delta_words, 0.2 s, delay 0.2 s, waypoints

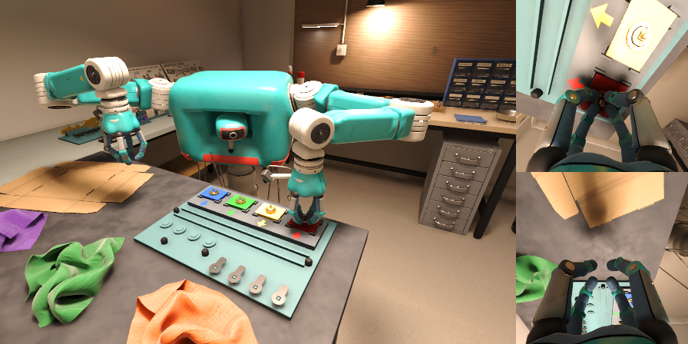R -352 278 646, -1 100 0, 97 1 25, 23, tips 0 -19 123, 19 0 123, 0 18 123, -19 0 124. L 99 374 497, 0 100 0, -65 0 76, 14, tips 0 13 121, 15 0 122, 0 -14 122, -15 0 122. Base. Camera 1221, -1 46 89, 100 3 0

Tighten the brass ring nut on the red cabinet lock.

R right 1 tipaway 0 close 1t500500500i500500500m500500500r499500500 L up 16 near 1 tipaway 0 open 17t500509502i508500501m500493501r493500501 B500500500
